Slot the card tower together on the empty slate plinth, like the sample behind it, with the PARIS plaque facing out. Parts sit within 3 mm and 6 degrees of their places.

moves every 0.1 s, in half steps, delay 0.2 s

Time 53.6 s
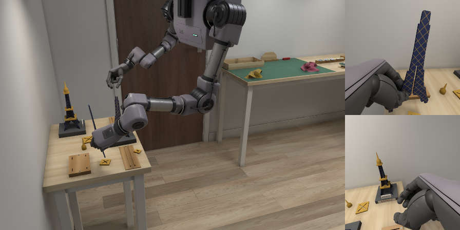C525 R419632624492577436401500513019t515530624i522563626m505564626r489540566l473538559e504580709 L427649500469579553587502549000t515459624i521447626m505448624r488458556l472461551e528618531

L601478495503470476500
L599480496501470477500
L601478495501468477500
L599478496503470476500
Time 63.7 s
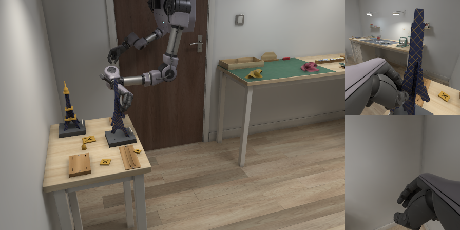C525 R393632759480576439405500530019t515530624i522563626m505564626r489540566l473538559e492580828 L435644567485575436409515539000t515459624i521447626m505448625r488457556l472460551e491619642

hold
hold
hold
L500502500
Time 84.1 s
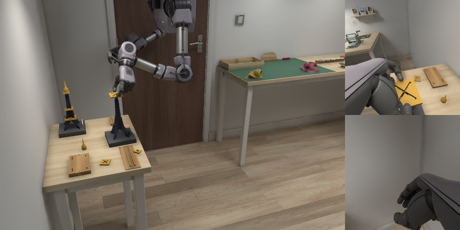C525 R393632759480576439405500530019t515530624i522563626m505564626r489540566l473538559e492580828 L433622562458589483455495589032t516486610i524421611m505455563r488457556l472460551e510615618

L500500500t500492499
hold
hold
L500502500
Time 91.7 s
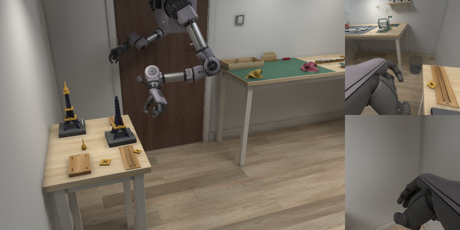C525 R396632760479576439405500532019t515530624i522563626m505564626r489540566l473538559e495580827 L471651562462587468428494569027t515483609i524425610m505456574r489460566l473462560e548607621

B478529467
B475533462
L501498499 B471538456
B468542452
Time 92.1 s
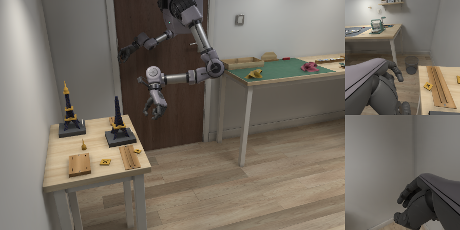C525 R410632761475577441408500539019t515530624i522563626m505564626r489540566l473538559e514580820 L470651558460587470433495574027t515483609i524425610m505456574r489460566l473462560e552607611

B465545448
B463549444
B462552441
B460555437
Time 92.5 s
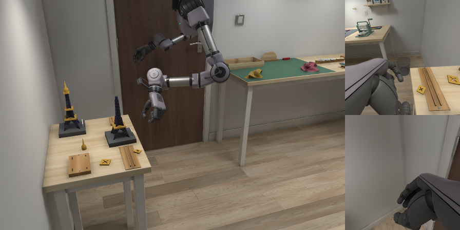C525 R440632759466576445415500553019t515530624i522563626m505564626r489540566l473538559e548580804 L467651550456587477446495584027t515483609i524425610m505456574r489460566l473462560e556607591

B458556436
B458557435
L500500500 B457558434
B457559433
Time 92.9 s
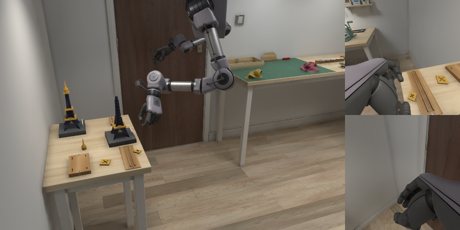C525 R475632751456577453427500568019t515530624i522563626m505564626r489540566l473538559e589580776 L462651541452587486463495593027t515483609i524425610m505456574r489460566l473462560e556607565

B456560433
B458558435
B459556436
B460554438
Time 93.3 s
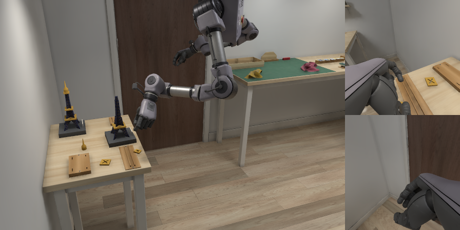C525 R510632736448576463442500582019t515530624i522563626m505564626r489540566l473538559e625580737 L454651532450587496483495598027t515483609i524425610m505456574r489460566l473462560e552607537

B461553440
B463550443
B465545448
B467543450
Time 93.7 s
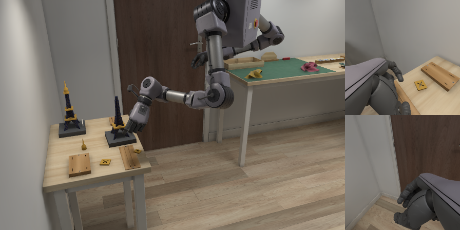C525 R538633715442576473458500591019t515530624i522563626m505564626r489540566l473538559e652580694 L446651526450587505501495600027t515483609i524425610m505456574r489460566l473462560e542607512

B470539456
B474534461
B477529465
B481523472
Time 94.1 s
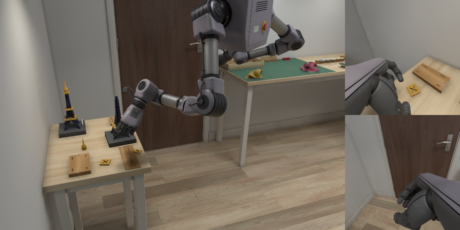C525 R557632697438576482472500596019t515530624i522563626m505564626r489540566l473538559e668580658 L438651522452587512515495599027t515483609i524425610m505456574r489460566l473462560e532607494

B485519478
B489514484
B493508490
hold
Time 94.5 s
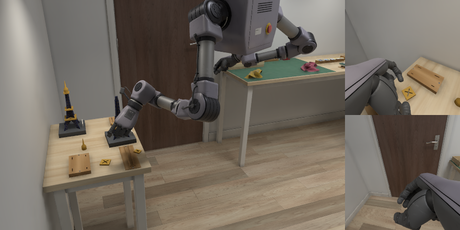C525 R566632685437576487480500598019t515530624i522563626m505564626r489540566l473538559e674580635 L434651521453587516523495597027t515483609i524425610m505456574r489460566l473462560e524607484

hold
hold
hold
hold
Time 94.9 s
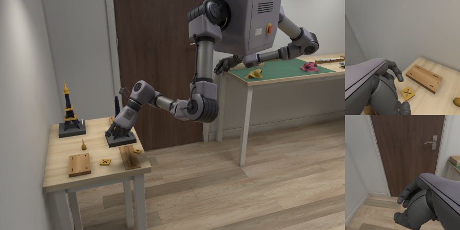C525 R568632684437576488481500598019t515530624i522563626m505564626r489540566l473538559e675580630 L434651521453587517525494597027t515483609i524425610m505456574r489460566l473462560e523607482

hold
L499506496500496500500
L498514491500492500500
L496528487501488501500
L494540481501480501500
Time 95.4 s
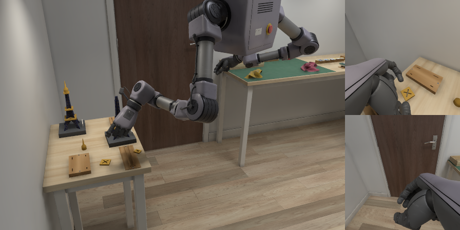C525 R568632684437576488481500598019t515530624i522563626m505564626r489540566l473538559e675580631 L434652520453587516524494597027t515483609i524425610m505456574r489460566l473462560e522607482

L491554473501474504500
L489560470501470504500
L492556470501472501500
L493546477501476501500
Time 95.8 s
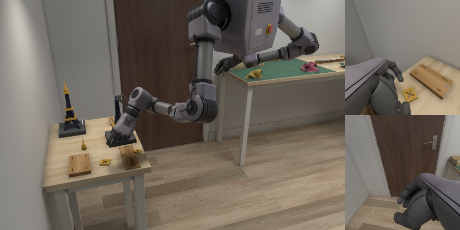C525 R568632684437577488481500598019t515530624i522563626m505564626r489540566l473538559e675580631 L432660516450586510510494599027t515483609i524425610m505456574r489460566l473462560e522609486

L495532483501484501500
L496520490501490501500
hold
L500502500
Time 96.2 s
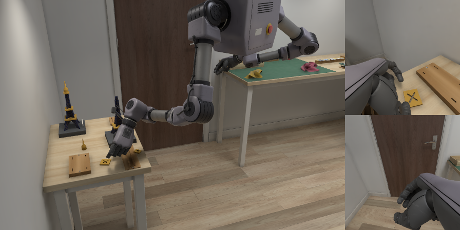C525 R568632684437577488481500598019t515530624i522563626m505564626r489540566l473538559e675580631 L430670510447585502493492599027t515483609i524425610m505456574r489460566l473462560e520612491

hold
hold
L496506498
L492514500
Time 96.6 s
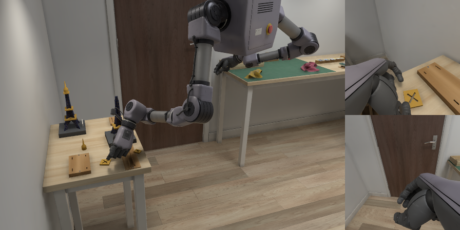C525 R568632684437576488481500598019t515530624i522563626m505564626r489540566l473538559e675580631 L430671510447585502491492599027t515483609i524425610m505456574r489460566l473462560e520612492

L486526502
L480534505
L480534502
L483528502499498499500
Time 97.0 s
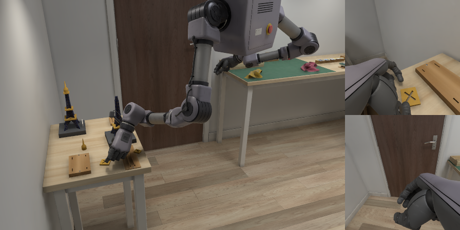C525 R568632684437577488481500598019t515530624i522563626m505564626r489540566l473538559e675580631 L428675510447585501491492599027t515483609i524425610m505456574r489460566l473462560e518613494

L490520501
L494510500499500501500
hold
hold
